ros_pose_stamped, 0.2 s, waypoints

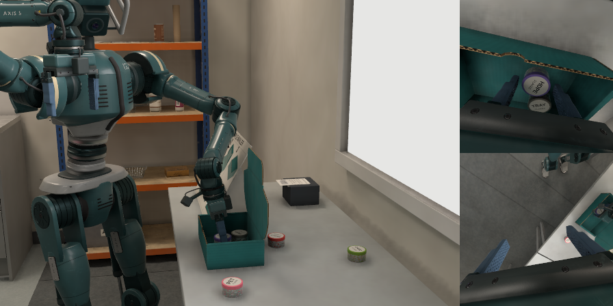R 348 -331 1255, 0 0 -100, 0 100 0, 110. L 470 74 837, 14 12 -98, -67 74 0, 66. Base. Camera 1311 -1108 1414, -55 80 -22, 83 56 -1
right_pose: {position: {x: 0.3480, y: -0.3314, z: 1.2551}, orientation: {x: 0.000, y: -1.000, z: 0.000, w: 0.000}}
right_gripper: {position: 0.1100}
left_pose: {position: {x: 0.4705, y: 0.0743, z: 0.8367}, orientation: {x: -0.358, y: 0.929, z: 0.030, w: 0.085}}
left_gripper: {position: 0.0657}
base: {forward: 0.0000, left: 0.0000, turn_left: 0.000}

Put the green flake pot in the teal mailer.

right_pose: {position: {x: 0.3476, y: -0.3314, z: 1.2552}, orientation: {x: 0.000, y: -1.000, z: 0.000, w: 0.000}}
left_pose: {position: {x: 0.4681, y: 0.0728, z: 0.8727}, orientation: {x: -0.366, y: 0.926, z: 0.031, w: 0.085}}
base: {forward: 0.0001, left: -0.0002, turn_left: 0.000}
